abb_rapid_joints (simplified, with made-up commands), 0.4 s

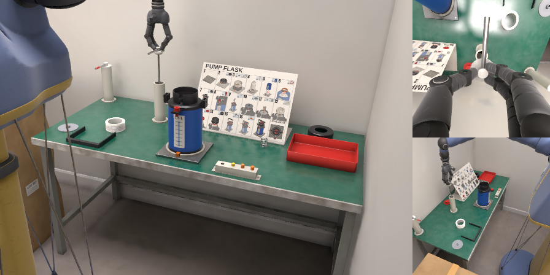R joints 102 16 -116 70 -72 18 55, 942 -88 391, 1 1 -100, 0 100 1, 13, tips 0 -18 176, 15 17 178, -15 18 178. Torso joints 873. Base. Camera -838 -968 846, 85 30 -43, 34 -94 2
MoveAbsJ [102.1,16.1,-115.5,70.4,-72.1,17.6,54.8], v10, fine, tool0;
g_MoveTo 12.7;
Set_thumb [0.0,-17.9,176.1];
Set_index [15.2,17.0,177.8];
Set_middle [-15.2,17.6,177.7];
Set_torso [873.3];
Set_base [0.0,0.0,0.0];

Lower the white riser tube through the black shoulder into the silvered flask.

MoveAbsJ [109.7,20.7,-117.7,79.4,-73.0,21.4,57.1], v300, fine, tool0;
g_MoveTo 0.1;
Set_thumb [0.0,-10.3,172.9];
Set_index [15.2,10.2,175.6];
Set_middle [-15.2,11.1,175.7];
